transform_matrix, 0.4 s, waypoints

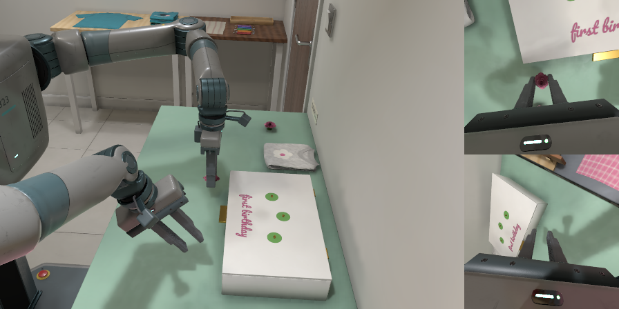R 546 -202 110, 47 25 -85, -81 -27 -53, 29. L 567 89 64, 0 0 -100, 0 -100 0, 33. Base. Camera 639 -818 723, -2 84 -54, 100 4 4
right matrix: 0.363 -0.806 0.467 0.546 -0.929 -0.271 0.253 -0.202 -0.077 -0.526 -0.847 0.110; gripper: 0.029
left matrix: 1.000 0.001 0.000 0.567 0.001 -1.000 -0.001 0.089 0.000 0.001 -1.000 0.064; gripper: 0.033
base: 0.000 0.000 0.000

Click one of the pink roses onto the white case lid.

left matrix: 1.000 0.000 -0.003 0.589 0.000 -1.000 0.000 0.040 -0.003 0.000 -1.000 0.118; gripper: 0.031
